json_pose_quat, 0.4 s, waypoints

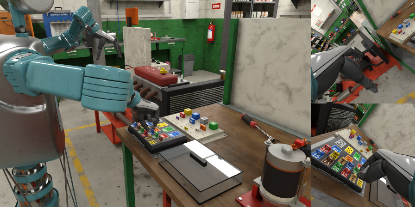R 436 -259 81, 9 -1 -100, 99 -6 9, 1, tips 15 36 123, 16 60 125, 7 44 65. L 442 186 289, 0 0 -100, -100 0 0, 96, tips 15 12 123, 21 -106 124, 4 -106 125. Base. Camera 72 -958 480, 45 82 -36, 87 -49 -2
{"right": {"position": [0.436, -0.259, 0.081], "rotation": [0.032, 0.727, 0.685, 0.029], "gripper": 0.001, "thumb": [0.015, 0.036, 0.123], "index": [0.016, 0.060, 0.125], "middle": [0.007, 0.044, 0.065]}, "left": {"position": [0.442, 0.186, 0.289], "rotation": [0.000, 0.707, -0.707, 0.000], "gripper": 0.096, "thumb": [0.015, 0.012, 0.123], "index": [0.021, -0.106, 0.124], "middle": [0.004, -0.106, 0.125]}, "base": [0.000, 0.000, 0.000]}

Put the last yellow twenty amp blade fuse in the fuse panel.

{"right": {"position": [0.521, -0.252, 0.108], "rotation": [0.031, 0.716, 0.697, 0.028], "gripper": 0.003, "thumb": [0.015, 0.033, 0.124], "index": [0.016, 0.060, 0.126], "middle": [0.007, 0.044, 0.072]}, "left": {"position": [0.443, 0.187, 0.288]}}
